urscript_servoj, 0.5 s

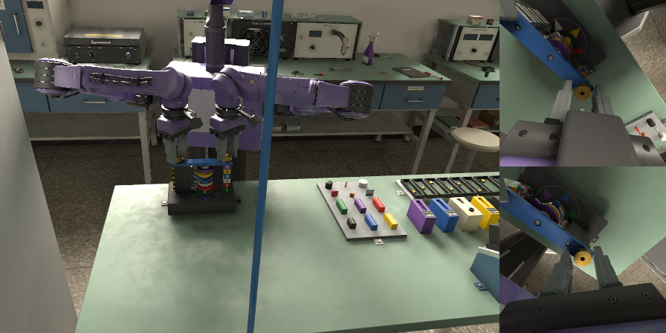R joints 115 38 90 126 79 110 -9, 330 -70 167, 0 0 -100, 88 -48 0, 34. L joints 114 39 93 131 -28 -111 -2, 301 70 167, 0 0 -100, -75 66 1, 34. Torso joints 621. Base. Camera 1267 162 698, -86 -2 -51, -6 100 5
servoj([2.0058, 0.6678, 1.5638, 2.2071, 1.3758, 1.9280, -0.1552]) # right
rq_move(162) # right
servoj([1.9834, 0.6784, 1.6242, 2.2898, -0.4865, -1.9440, -0.0321]) # left
rq_move(163) # left
set_torso([0.621])
set_base([0.000, 0.000, 0.0000])

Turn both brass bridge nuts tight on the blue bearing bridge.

servoj([1.9801, 0.6677, 1.5857, 2.2048, 1.3547, 1.9508, 0.4167]) # right
rq_move(254) # right
rq_move(255) # left
set_base([0.000, 0.000, -0.0001])
